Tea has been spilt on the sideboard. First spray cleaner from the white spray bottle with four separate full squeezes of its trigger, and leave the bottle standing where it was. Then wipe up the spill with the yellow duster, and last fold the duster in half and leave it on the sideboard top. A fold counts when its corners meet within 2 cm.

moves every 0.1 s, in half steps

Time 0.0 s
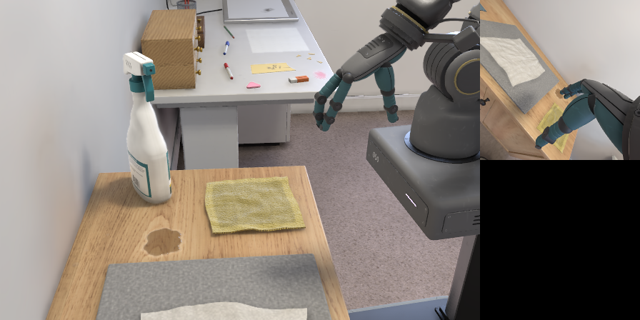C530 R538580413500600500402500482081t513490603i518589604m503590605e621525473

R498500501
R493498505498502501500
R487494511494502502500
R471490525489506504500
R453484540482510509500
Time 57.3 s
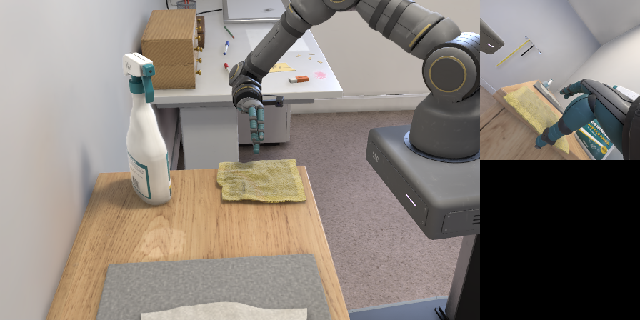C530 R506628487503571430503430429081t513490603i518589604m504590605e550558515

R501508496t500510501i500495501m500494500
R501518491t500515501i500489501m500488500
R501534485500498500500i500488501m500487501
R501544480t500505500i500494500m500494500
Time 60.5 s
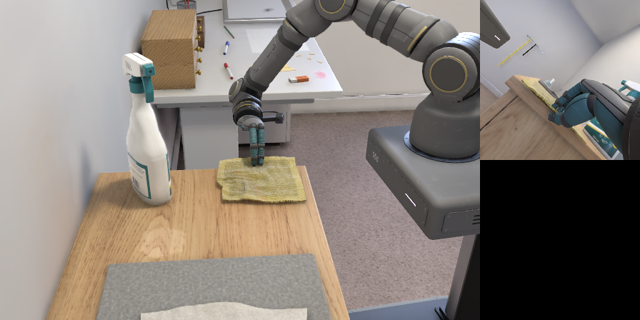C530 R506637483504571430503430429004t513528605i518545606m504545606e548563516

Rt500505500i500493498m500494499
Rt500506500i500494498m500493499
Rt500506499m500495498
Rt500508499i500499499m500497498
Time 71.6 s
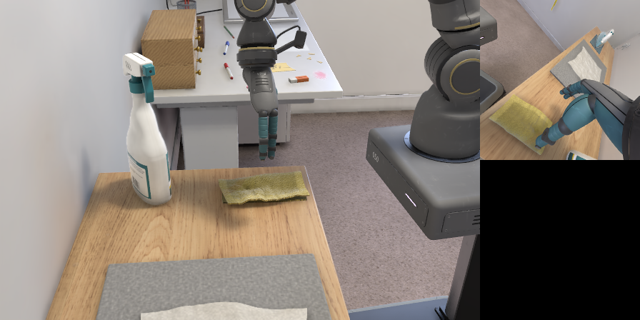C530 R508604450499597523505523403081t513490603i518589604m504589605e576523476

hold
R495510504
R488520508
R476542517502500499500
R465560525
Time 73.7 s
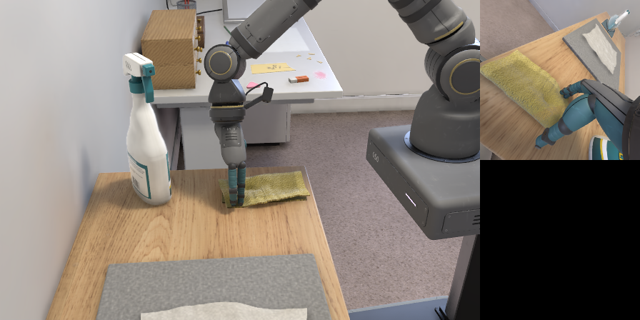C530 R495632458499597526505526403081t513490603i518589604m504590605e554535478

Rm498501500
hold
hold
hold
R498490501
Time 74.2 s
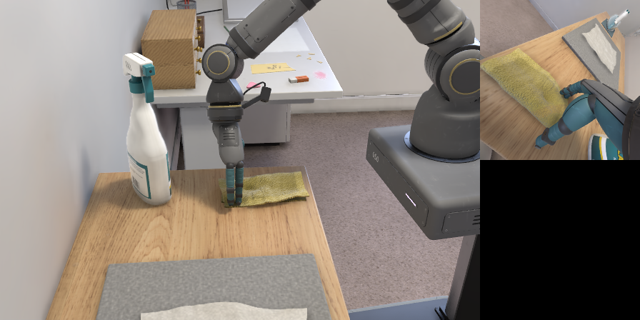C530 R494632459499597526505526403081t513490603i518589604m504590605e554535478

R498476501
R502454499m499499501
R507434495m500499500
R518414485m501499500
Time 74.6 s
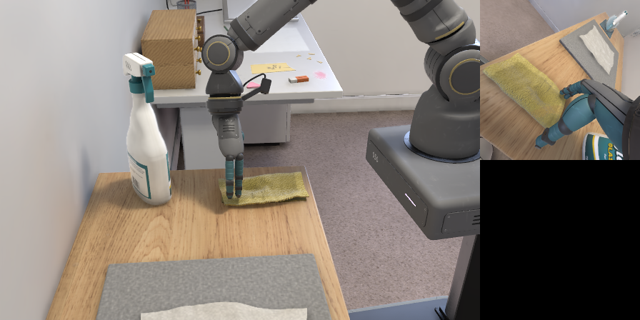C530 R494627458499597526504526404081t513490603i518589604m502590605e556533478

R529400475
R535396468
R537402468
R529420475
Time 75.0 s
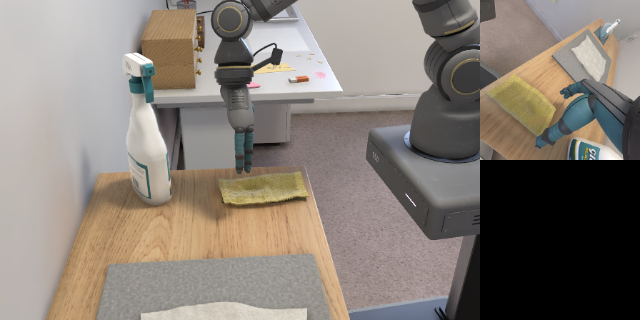C530 R498613455499596526504526404081t513490603i518589604m503589605e566527476

R521444482
R511468490
hold
hold
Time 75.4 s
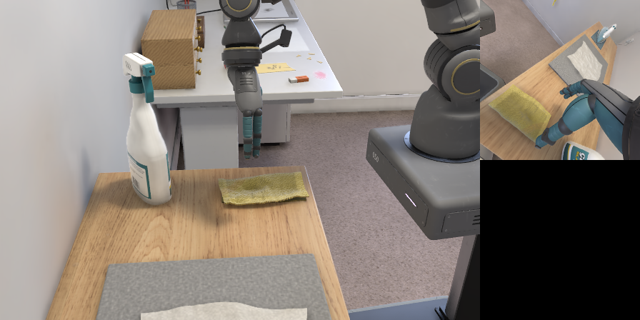C530 R502604452499596526504526404081t513490603i518589604m503589605e571525476

hold
hold
hold
hold
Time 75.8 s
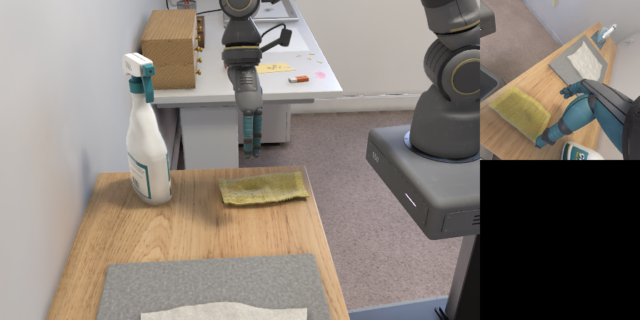C530 R502604452499596526505526404081t513490603i518589604m503589605e571525476

hold
hold
hold
hold
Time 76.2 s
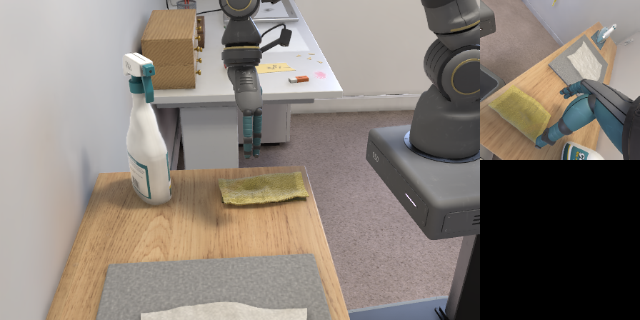C530 R502604452499596526505526404081t513490603i518589604m503589605e571525476

done
